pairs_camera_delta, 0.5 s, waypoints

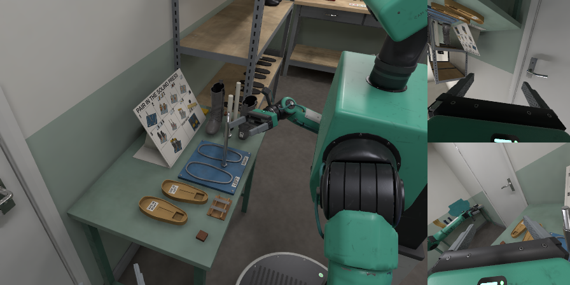R 98 -49 1033, -82 39 -42, -53 -25 81, 110. L -236 312 670, -40 -53 74, -92 21 -34, 110. Base. Camera 906, 4 -78 -63

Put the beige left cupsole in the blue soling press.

R: position x=+0 y=+6 z=+5 rotation rx=+0.0 ry=+0.0 rz=+0.0 | L: position x=-1 y=+7 z=+5 | base forward=+0 left=+0 turn_left=+0.0
